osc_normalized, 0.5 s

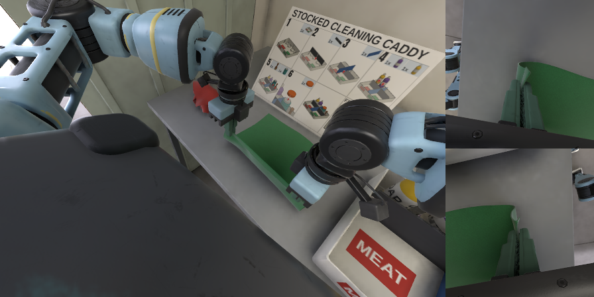R 399 8 897, -1 -1 -100, -99 13 0, 3. L 449 247 897, 0 0 -100, 99 -15 0, 2. Base. Head 40 54. Camera 177 47 1279, 44 38 -81, 65 -76 0

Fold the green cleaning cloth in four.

[0.534, -0.152, 0.081, 0.000, 0.000, 0.000, 0.97, 0.505, -0.136, 0.080, 0.000, 0.000, 0.000, 1.00, 0.000, 0.000, 0.000, 0.000, 0.000]
